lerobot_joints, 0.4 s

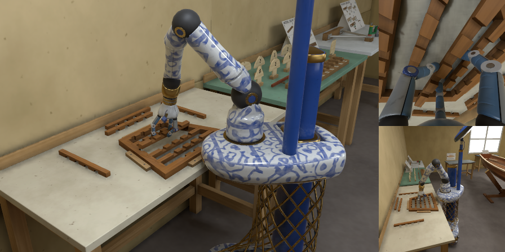R joints -5 36 -51 134 68 28 -53, 337 -235 48, 11 -11 -99, 66 -73 16, 60, tips 0 -14 145, 48 19 147, -45 19 147. Torso joints 592. Base. Camera 472 1311 791, -14 -90 -42, -99 16 -1
{"j1.pos": -5.4, "j2.pos": 35.6, "j3.pos": -51.3, "j4.pos": 134.3, "j5.pos": 67.7, "j6.pos": 28.0, "j7.pos": -52.6, "grip.pos": 42, "thumb_x.pos": 0.0, "thumb_y.pos": -13.7, "thumb_z.pos": 145.3, "index_x.pos": 47.7, "index_y.pos": 19.1, "index_z.pos": 146.7, "middle_x.pos": -45.5, "middle_y.pos": 18.9, "middle_z.pos": 146.7, "t1.pos": 591.9, "forward.pos": 0.0, "left.pos": 0.0, "turn_left.pos": 0.0}

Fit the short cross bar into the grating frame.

{"j1.pos": -5.4, "j2.pos": 36.9, "j3.pos": -52.1, "j4.pos": 132.7, "j5.pos": 65.5, "j6.pos": 30.2, "j7.pos": -50.4, "grip.pos": 32, "thumb_x.pos": 0.0, "thumb_y.pos": -1.8, "thumb_z.pos": 139.4, "index_x.pos": 41.0, "index_y.pos": 8.4, "index_z.pos": 145.3, "middle_x.pos": -38.3, "middle_y.pos": 7.6, "middle_z.pos": 144.8, "t1.pos": 591.9, "forward.pos": -0.1, "left.pos": -0.2, "turn_left.pos": 0.0}
